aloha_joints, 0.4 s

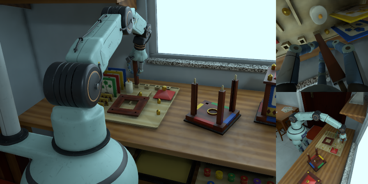R joints -6 67 45 14 57 -46, 718 126 101, 13 23 -96, 69 67 25, 23, tips 0 -19 147, 18 11 147, -16 10 146. Torso joints 322. Base. Camera -539 -408 660, 82 35 -45, 36 -93 -6
[-0.098, 1.167, 0.778, 0.253, 0.987, -0.807, 0.16, 0.000, -0.019, 0.147, 0.018, 0.011, 0.147, -0.016, 0.010, 0.146, 0.322, 0.000, 0.000, 0.000]

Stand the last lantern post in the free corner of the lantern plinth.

[-0.099, 1.157, 0.783, 0.251, 0.992, -0.805, 0.04, 0.000, -0.013, 0.144, 0.009, 0.005, 0.142, -0.010, 0.006, 0.143, 0.322, 0.000, 0.000, 0.000]
